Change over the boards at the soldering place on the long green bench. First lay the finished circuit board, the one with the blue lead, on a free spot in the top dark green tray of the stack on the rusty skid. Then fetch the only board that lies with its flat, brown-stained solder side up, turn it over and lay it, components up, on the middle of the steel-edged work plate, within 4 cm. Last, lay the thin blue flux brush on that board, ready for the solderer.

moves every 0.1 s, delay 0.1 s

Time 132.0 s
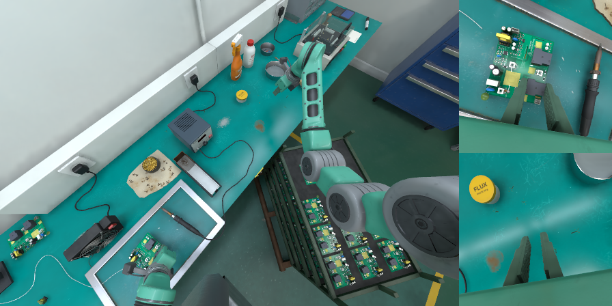C569 R553656390480595523575500566020e570621284 L431669214465591523555500584030e519623132

hold
L500502500
L500504500
L500506500
L500506500
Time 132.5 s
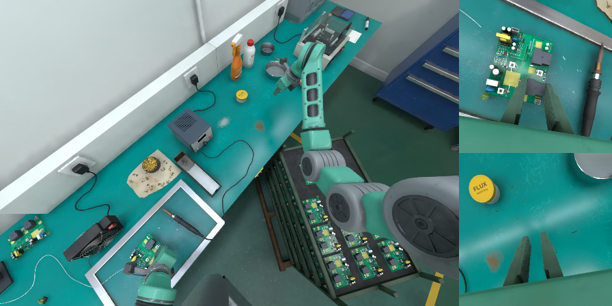C569 R553656390480595523575500566020e570621284 L431670214465591523555500584030e519623132

L500506500
L500506500
L500506500
L500500500
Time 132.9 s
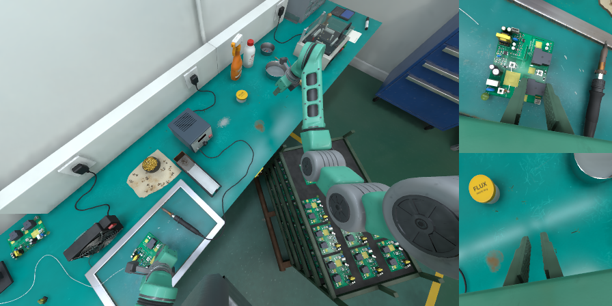C569 R553656389480595523575500566020e570621284 L431672214465590524555500584030e519623132

hold
hold
hold
hold
hold
